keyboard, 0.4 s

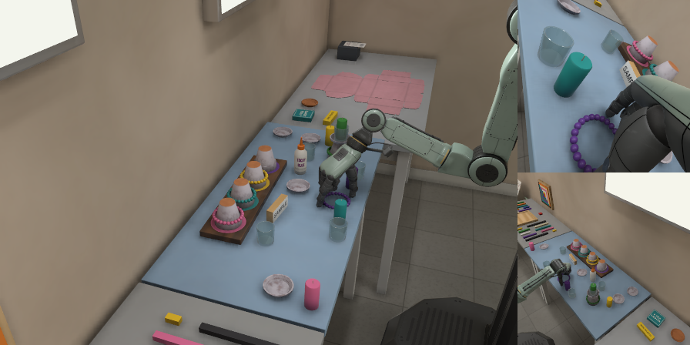R 233 862 1256, -1 100 0, -90 -1 -43, 70, tips 19 -4 148, 19 116 150, 8 52 90, -13 48 79. Base. Camera 1699, 0 52 85, 100 1 0

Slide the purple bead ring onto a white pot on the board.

> x25 thumb 0 14 1 index 0 -13 0
